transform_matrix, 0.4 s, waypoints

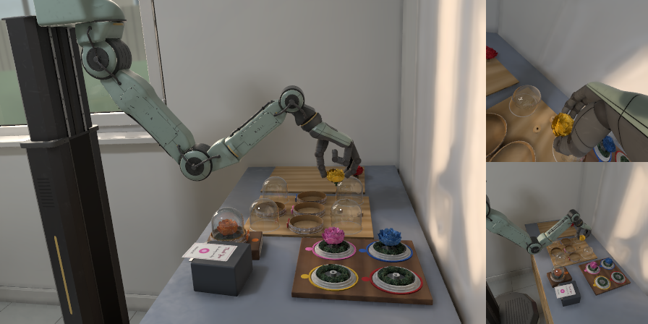R 735 73 155, 0 1 -100, 99 14 0, 49, tips 20 20 149, 31 88 150, 8 87 150, -13 50 72. Base. Camera 750 -1186 550, -22 94 -27, 97 21 -8
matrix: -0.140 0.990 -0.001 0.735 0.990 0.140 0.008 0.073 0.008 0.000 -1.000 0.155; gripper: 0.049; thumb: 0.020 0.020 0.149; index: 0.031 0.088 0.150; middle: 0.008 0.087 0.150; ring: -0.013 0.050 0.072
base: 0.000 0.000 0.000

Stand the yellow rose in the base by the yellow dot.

matrix: 0.059 0.998 0.002 0.733 0.998 -0.059 -0.002 -0.075 -0.002 0.002 -1.000 0.155; gripper: 0.034; thumb: 0.020 0.027 0.148; index: 0.031 0.085 0.150; middle: 0.008 0.084 0.149; ring: -0.013 0.050 0.071
base: 0.000 0.000 0.001
